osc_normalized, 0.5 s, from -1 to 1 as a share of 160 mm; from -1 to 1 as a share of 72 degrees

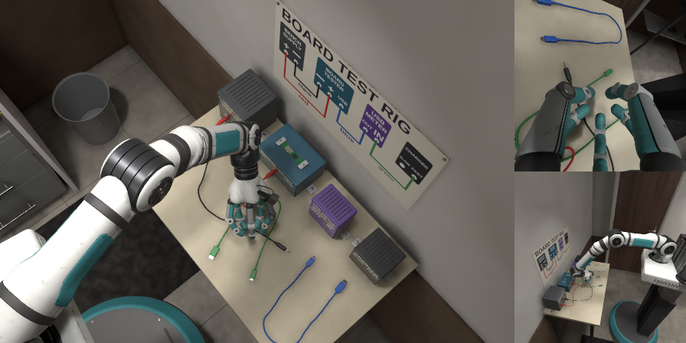R 569 70 71, -30 -62 -72, -76 62 -21, 37, tips 0 -27 147, 25 -8 146, 15 21 147, -15 21 147, -25 -8 147. Base. Camera 385 -274 1369, 20 33 -92, 85 -53 -1

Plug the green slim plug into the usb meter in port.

[-0.085, -0.337, -0.112, 0.023, -0.022, -0.306, 0.53, 0.000, 0.000, 0.000, 0.000, 0.000, 0.000, 0.000, 0.000, 0.000, 0.000, 0.000, 0.000, 0.000, 0.000, 0.000, 0.000, 0.000, 0.000]
